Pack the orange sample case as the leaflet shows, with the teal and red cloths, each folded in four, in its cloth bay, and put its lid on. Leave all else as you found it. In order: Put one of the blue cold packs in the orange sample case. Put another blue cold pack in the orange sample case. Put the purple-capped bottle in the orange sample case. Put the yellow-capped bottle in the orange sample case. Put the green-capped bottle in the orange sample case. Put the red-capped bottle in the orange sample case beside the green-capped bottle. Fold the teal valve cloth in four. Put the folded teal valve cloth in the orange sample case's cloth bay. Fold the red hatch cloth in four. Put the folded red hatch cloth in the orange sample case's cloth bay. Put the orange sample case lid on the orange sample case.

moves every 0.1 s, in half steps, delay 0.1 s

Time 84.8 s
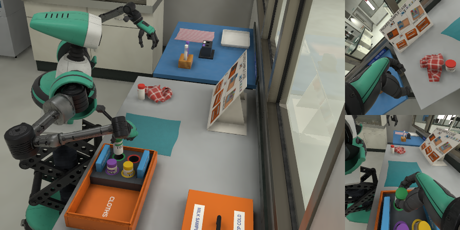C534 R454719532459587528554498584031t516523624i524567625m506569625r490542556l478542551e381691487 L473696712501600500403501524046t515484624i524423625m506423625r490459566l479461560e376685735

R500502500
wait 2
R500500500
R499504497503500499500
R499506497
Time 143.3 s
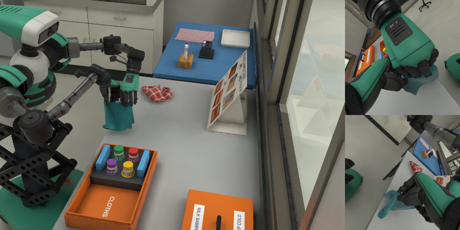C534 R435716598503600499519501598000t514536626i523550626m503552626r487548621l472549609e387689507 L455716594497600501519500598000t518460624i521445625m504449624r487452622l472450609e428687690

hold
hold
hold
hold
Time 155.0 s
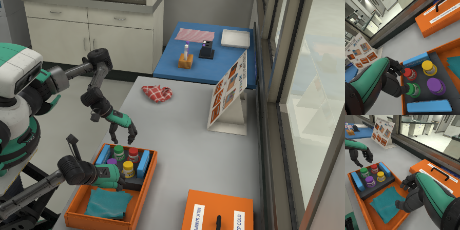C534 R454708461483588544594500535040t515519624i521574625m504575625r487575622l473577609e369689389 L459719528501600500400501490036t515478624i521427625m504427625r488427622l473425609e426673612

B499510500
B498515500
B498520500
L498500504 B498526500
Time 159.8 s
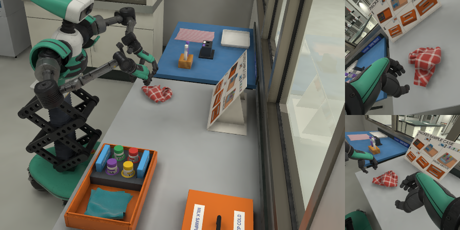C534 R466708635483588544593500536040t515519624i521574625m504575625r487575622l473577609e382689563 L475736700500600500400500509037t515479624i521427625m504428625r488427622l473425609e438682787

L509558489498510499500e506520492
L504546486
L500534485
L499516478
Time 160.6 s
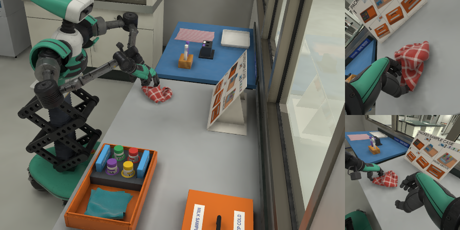C534 R466708635483588544593500536040t515519624i521574625m504575625r487575622l473577609e382689563 L476750693500600500401500515037t515479624i521427625m504428625r488427622l473425609e442687781

hold
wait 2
L500500500
L500502500
L500506500
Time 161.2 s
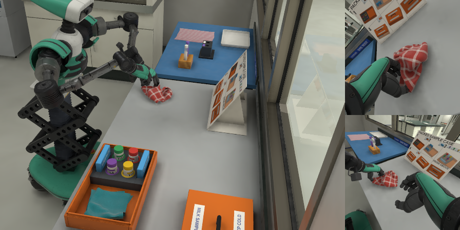C534 R466708635483588544593500536040t515519624i521574625m504575625r487575622l473577609e382689563 L476750692500600500401500515037t515479624i521427625m504428625r488427622l473425609e443687780

L500508500
L500506500
L500504500
hold
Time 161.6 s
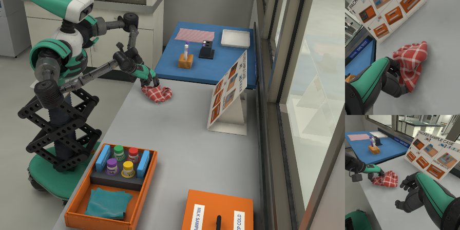C534 R466708635483588544593500536040t515519624i521574625m504575625r487575622l473577609e382689563 L476751692500600499401500515037t515479624i521428625m504428625r488427622l473425609e443687780

Lm500499500
hold
Lt501498500i500501500m500502500r500503500l500503500
L497504501t500495500i500504500m500504500r500506500l500506500
Lm500504500
L500506500t500496500i500504500m500504500r500506500l500505500
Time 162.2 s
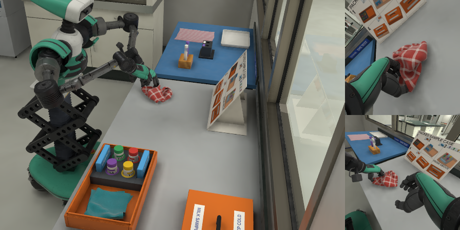C534 R466708635483588544593500536040t515519624i521574625m504575625r487575622l473577609e382689563 L476751692500600499401500515031t515476624i521430625m504431625r488432622l472430609e443687780

Lt500496500i500504500m500504500r500506500l500505500
Lt501496500i500504500m500504500r500506500l500505500
L499508502t501496500i500504500m500504500r500506500l500505500
Lt501495500i500504500m500504500r500506500l500504500
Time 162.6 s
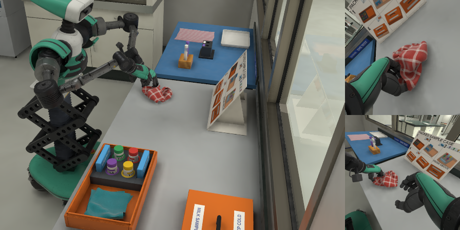C534 R466708635483588544593500536040t515519624i521574625m504575625r487575622l473577609e382689563 L476751691500600499401500515025t514474624i521434625m504435625r488438622l472435609e443687780

Li500504500m500504500r500506500l500504500
Lt501495500i500505500m500504500r500506500l500504500
Lt500495500i500505500m500504500r500506500l500504500
L502506501t500495500i500505500m500504500r500506500l500504500
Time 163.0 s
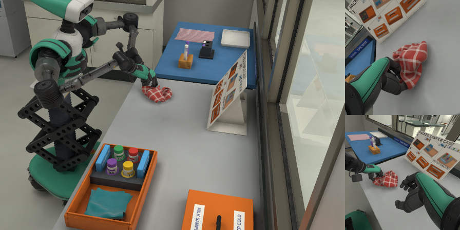C534 R466708635483588544593500536040t515519624i521574625m504575625r487575622l473577609e382689563 L476751691500600499401500515016t515470624i521439625m504440625r487446622l472441609e443687780

Lt500494500i500505500m500504500r500506499l500505500
Lt500494500i500505500m500504500r500505499l500505500
L499508502t501494500i500506500m500504500l501505500
Lt501494500i500506500m500505501l501505500
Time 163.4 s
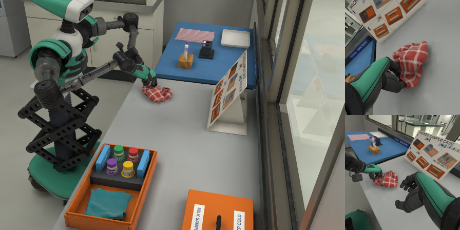C534 R466708635483588544593500536040t515519624i521574625m504575625r487575622l473577609e382689563 L476751691500600499401500515005t514465625i521445626m504445625r487453621l472446609e443687780

Lt501493499i500506499m500505500
Lt501492500i500506499m500506500
L499508502t501494499i500504499m500501500
L499508502t501487496i499508497m501503498
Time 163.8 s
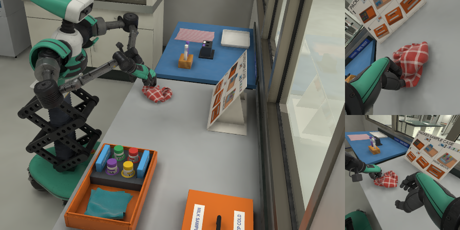C534 R466708635483588544593500536040t515519624i521574625m504575625r487575622l473577609e382689563 L476751691500600499401500515000t514462626i521449626m503449626r487453621l473451609e443687780

L499508502t502480493i499512496m501506497
Lt503478492i498513495m501507497
Li498513495
hold
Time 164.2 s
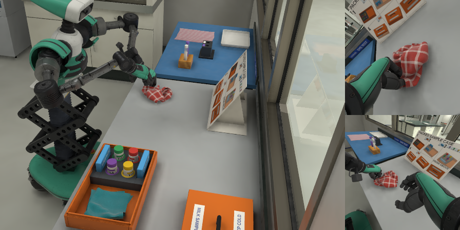C534 R466708635483588544593500536040t515519624i521574625m504575625r487575622l473577609e382689563 L476751691500600499401500515000t514461625i521449626m504449626r487453621l473451609e443687780

Lt503478492
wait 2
L500492504
L501482509
L502464512
L500450515
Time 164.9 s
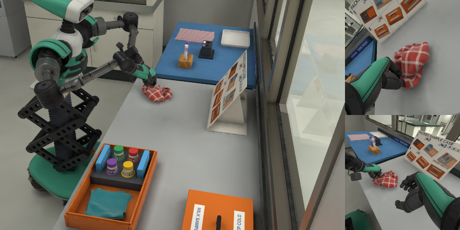C534 R466708635483588544593500536040t515519624i521574625m504575625r487575622l473577609e382689563 L476749693500600500401500515000t514461625i521449626m504449626r487453621l473451609e442686782

L502442516
L503442514
L502450512e491474507
L501464509
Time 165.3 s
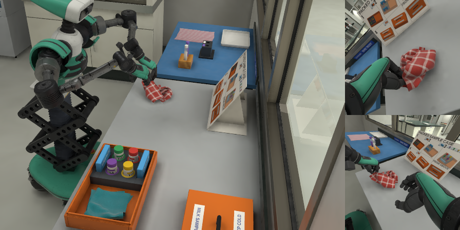C534 R466708635483588544593500536040t515519624i521574625m504575625r487575622l473577609e382689563 L477738696500600499401500515000t514461625i521449626m504449626r487453621l473451609e440683785

L500480504
hold
hold
hold
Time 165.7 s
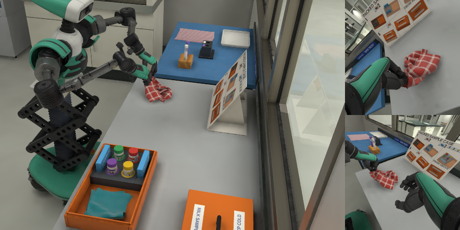C534 R466708635483588544593500536040t515519624i521574625m504575625r487575622l473577609e382688563 L477733697500600500401500515000t514461626i521449626m504449626r487453621l473451609e439680786

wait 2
L498498499
L499492497500502500500
R501498498 L500482496500504500500
L500470494500508500500
